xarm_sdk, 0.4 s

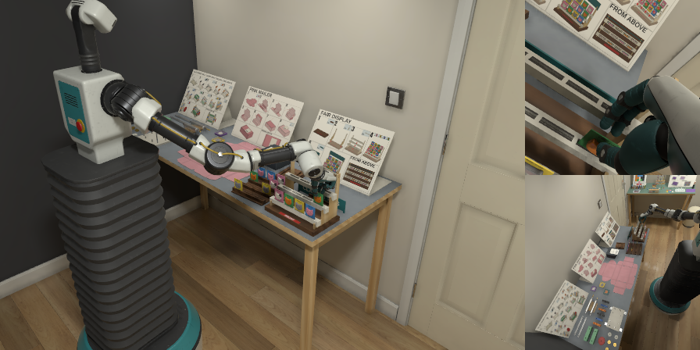R 506 -608 947, 11 14 -98, 99 -2 11, 14, tips 15 33 124, 24 61 125, 6 61 125, -10 40 66, -21 39 59. Base. Camera -744 -1406 1798, 67 58 -47, 66 -76 0
arm.set_servo_cartesian([506.2, -608.2, 947.1, 173.6, -8.1, 89.9])
arm.set_gripper_position(121)
arm.move_thumb(15.1, 32.6, 124.1)
arm.move_index(23.6, 61.3, 125.3)
arm.move_middle(6.1, 61.3, 125.1)
arm.move_ring(-10.1, 40.2, 66.1)
arm.move_little(-21.5, 38.6, 59.4)
base.move(0.0, 0.0, 0.0)

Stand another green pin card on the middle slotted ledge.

arm.set_servo_cartesian([504.6, -574.3, 982.7, 174.4, -8.1, 89.8])
arm.set_gripper_position(120)
arm.move_thumb(15.1, 32.7, 124.1)
arm.move_index(23.6, 61.4, 125.3)
arm.move_ring(-10.1, 39.9, 66.0)
arm.move_little(-21.2, 38.6, 59.6)
base.move(0.0, 0.2, 0.0)
